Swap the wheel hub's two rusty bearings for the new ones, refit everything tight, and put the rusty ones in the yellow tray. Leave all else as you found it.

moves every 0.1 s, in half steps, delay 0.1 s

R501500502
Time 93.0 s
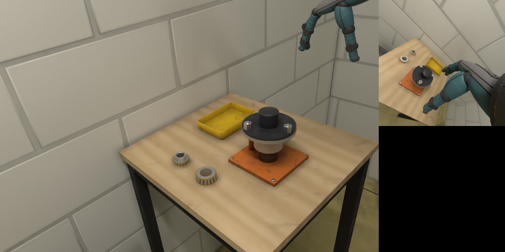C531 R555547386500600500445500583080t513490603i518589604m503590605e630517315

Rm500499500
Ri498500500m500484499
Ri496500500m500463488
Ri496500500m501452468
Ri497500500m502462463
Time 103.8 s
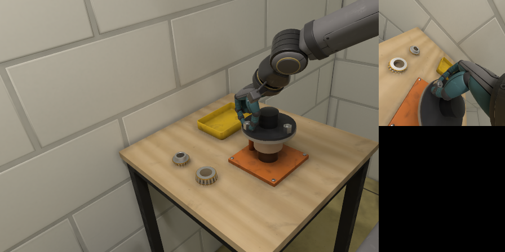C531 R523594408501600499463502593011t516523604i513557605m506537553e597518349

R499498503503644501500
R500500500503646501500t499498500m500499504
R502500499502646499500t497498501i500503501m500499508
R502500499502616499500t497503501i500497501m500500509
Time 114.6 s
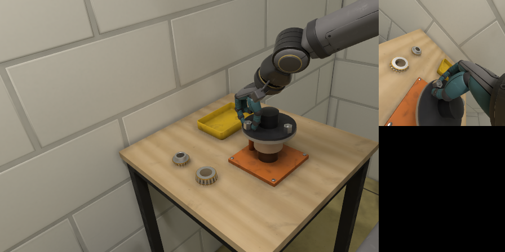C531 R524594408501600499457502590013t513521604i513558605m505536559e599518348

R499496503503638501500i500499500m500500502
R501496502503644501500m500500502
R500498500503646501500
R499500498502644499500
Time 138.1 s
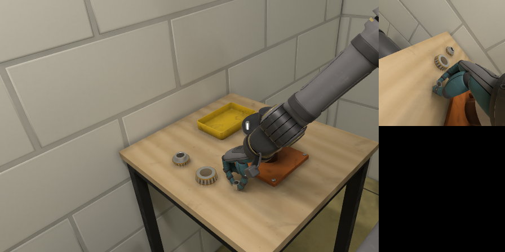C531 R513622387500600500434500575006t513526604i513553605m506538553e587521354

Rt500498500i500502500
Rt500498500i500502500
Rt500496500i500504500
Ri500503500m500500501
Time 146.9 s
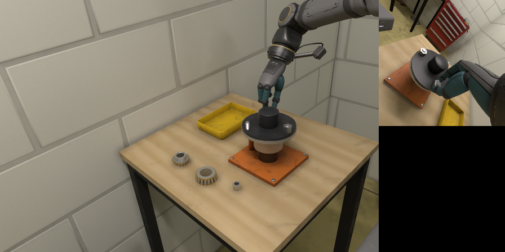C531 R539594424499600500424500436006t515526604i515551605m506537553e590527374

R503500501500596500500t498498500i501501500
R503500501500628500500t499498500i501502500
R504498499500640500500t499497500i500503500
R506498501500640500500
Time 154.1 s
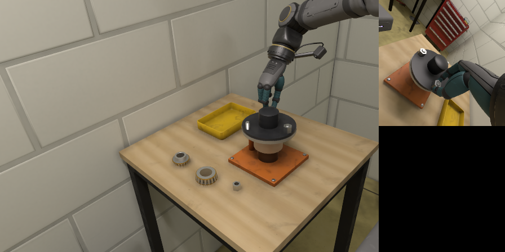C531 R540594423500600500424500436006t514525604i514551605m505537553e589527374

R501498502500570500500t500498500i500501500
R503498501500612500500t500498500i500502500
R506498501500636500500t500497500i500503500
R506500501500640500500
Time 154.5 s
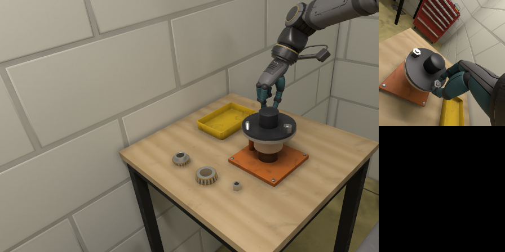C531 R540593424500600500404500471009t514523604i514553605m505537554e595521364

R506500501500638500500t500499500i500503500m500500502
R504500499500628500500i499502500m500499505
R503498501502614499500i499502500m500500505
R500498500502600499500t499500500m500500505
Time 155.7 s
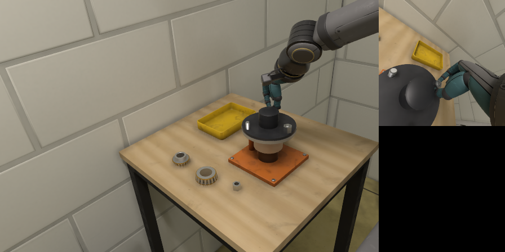C531 R541593423500600500480500598008t513525604i513553606m505536563e602517348

Ri500496499
Rt500508498i501491497m500500498
Rt501514495i503485494m500500497
Rt501515495i503485494
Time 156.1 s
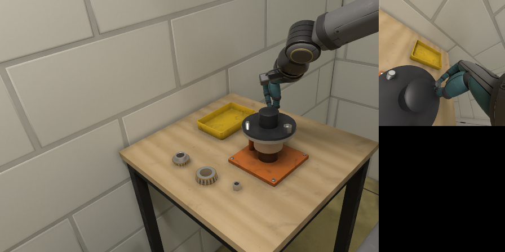C531 R541593423500600500480500598006t513525604i513551605m505537562e602517348

Rt501516495i503484494m500500497
Rm500500497
R500500500500486500500
R500500500500458500500m500500497
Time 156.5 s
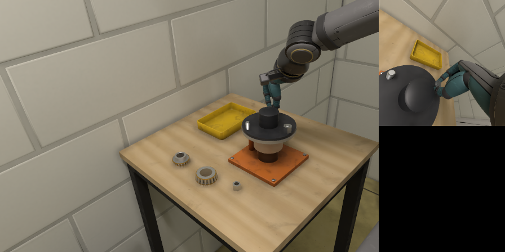C531 R541593423500600500480500598005t513526604i514551605m506537558e602517348

R500500500498430501500
R499500503500416500500
R499500503500414500500m500500498
R499500503500412500500
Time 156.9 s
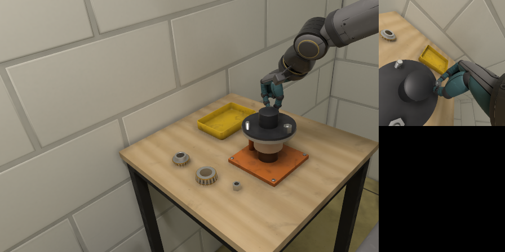C531 R541594423500600499441501581004t512527604i514552606m506537555e604517347

R499500503500408500500
R498500504501394502500t502514495m500501498
R497498502501378502500
R495498503499364503500
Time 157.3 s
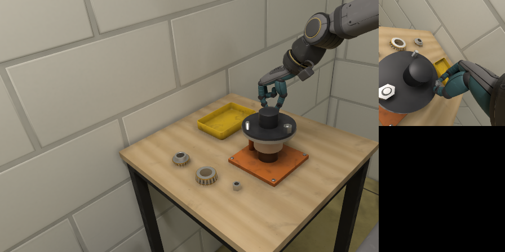C531 R540593423501600500407501536005t513527604i514552605m506538553e601518353

R494498502499358503500
R496498501499354503500
R497498499499360503500
R500500500498396501500
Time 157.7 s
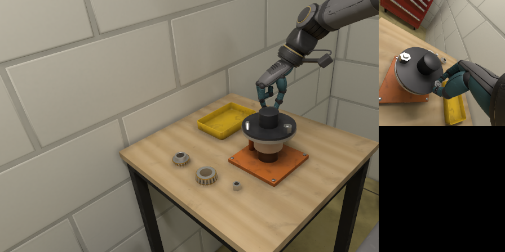C531 R540593423500600501410500457006t513526604i514550605m506538553e591524369

R500500500498442501500t501514496i501488496
Rt500505499i500495499
R500500500500500500500t500499500i500501500
R499500503502542499500t500499500
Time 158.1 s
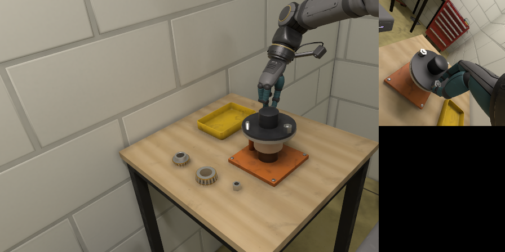C531 R540593423500600500424499435006t513525604i513551606m506538553e589527374

R501500502502588499500t500498500i501502500
R504500502499626498500t499498500i500502500
R506498501500640500500t500496500i500504500
R506498501500640500500
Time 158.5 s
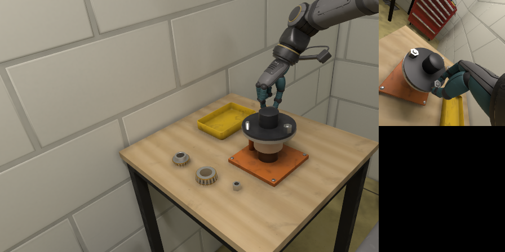C531 R540594423501600500402501479010t513523605i514553606m506538553e595521362

R504500499500636500500t500499500i500503500m500500501
R504500499500624500500m500499505
R503500501501610502500i499502500m500500505
R501496502503598501500m500500505
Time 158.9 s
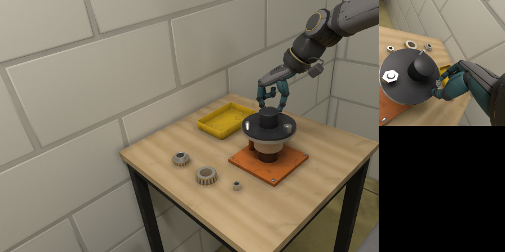C531 R541594423501600499419502558013t513521605i514557606m506537556e603517350

R498496501501590502500m500500505
R498498501501588502500t499500500m500499503
R498498501501590502500m500499503
R499498503503580501500t500505500i500494500
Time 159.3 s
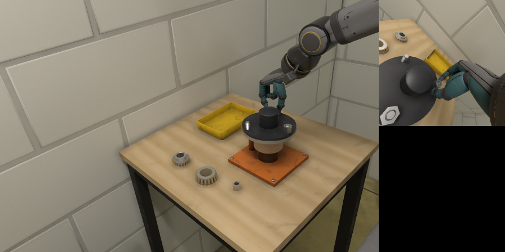C531 R541594422500600499458501591013t513521605i513558606m506536561e603517347

R501496504503554501500
Rt500505500i500494500
Rt500505500i501494500
R501500502500490500500t499502499i500496499
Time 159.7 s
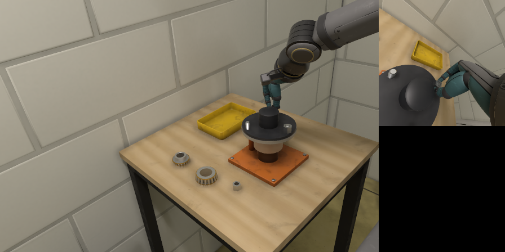C531 R541593423500600500480500598007t513525605i513553606m506536562e602517348

R501500502500458500500t500508498i501491497m500500499
R501500502500430500500t501513495i502485494m500500497
R499500503500416500500t501516494i503483493
R501500504500414500500i503482494m500500497
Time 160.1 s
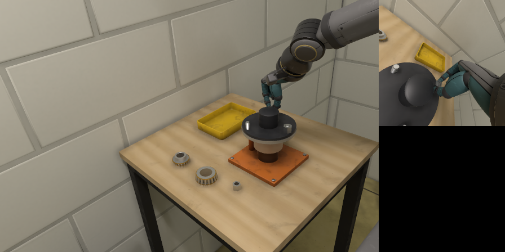C531 R541594423500600499457501590004t513527604i513552606m506536560e604517347

R501498504500414500500m500500497
R499498503501408502500
R498498504501394502500t501515495i503482493m500500497
R496498505501378502500
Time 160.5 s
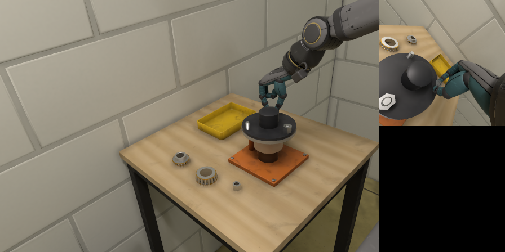C531 R541594423501600500414501552004t514527604i513552606m506536557e602518351

R495498503499364503500
R495498503499358503500m500500498
R496498501499354503500
R497498499498358501500
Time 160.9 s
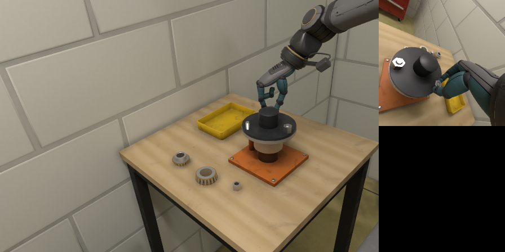C531 R540593423501600500401501486005t514526604i513550605m506536555e594522364

R498498501498396501500i503485494m500501499
R500498500498442501500t499513496i502488496
Rt500505499i501495499
R501498502499500498500t500499500i499500500m500499501
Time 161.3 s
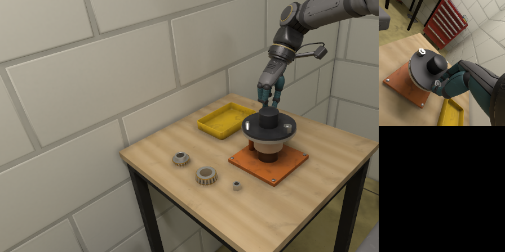C531 R540593423499600500423500436006t515526605i513551606m506537553e589527373

R501500502499540498500t500499500i500501500
R501500502499586498500t500498500i500501500
R503500501500624500500t499498500i500502500
R504498499500640500500t499496500i499505500m500500501
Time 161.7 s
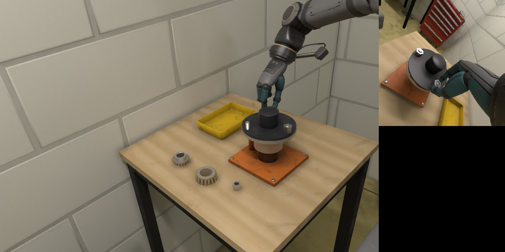C531 R539593424500600500409500459008t515524605i513552606m506536554e593523366

R506498501500642500500t499496500m500500502
R507500500499636498500t499497500m499500505
R506500501500624500500t499500500i500502500
R503498501503608501500t499501500
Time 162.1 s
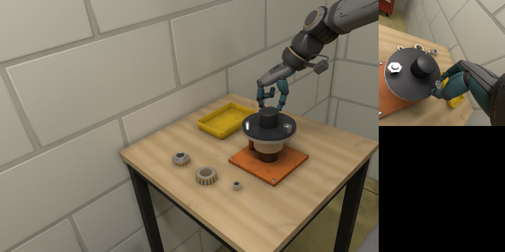C531 R541594423501600499411502545014t514520605i512557606m505536558e602518352

R500496500503594501500m500500502
R497496499501588502500m500500502
R498498501501588502500
R498500501501590502500m500500502
